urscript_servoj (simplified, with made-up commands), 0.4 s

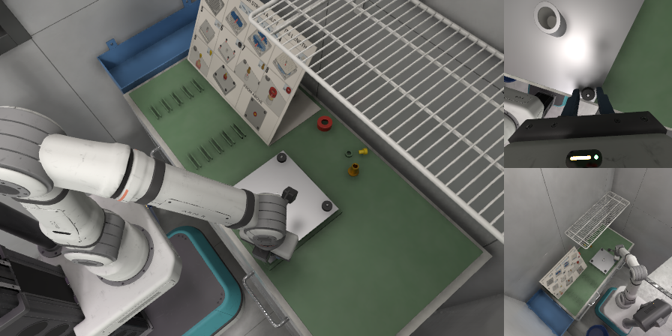R joints 40 8 124 0 48 113, 362 -257 58, 0 0 -100, 45 -89 0, 32. Torso joints 358. Base. Camera 262 -434 868, 21 41 -89, 80 -60 -9
servoj([0.7065, 0.1411, 2.1562, 0.0038, 0.8419, 1.9673])
rq_move(182)
set_torso([0.358])
set_base([0.000, 0.000, 0.0000])

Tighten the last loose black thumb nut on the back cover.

servoj([0.7066, 0.1443, 2.1546, 0.0044, 0.8429, 1.0378])
set_base([0.000, 0.000, 0.0001])
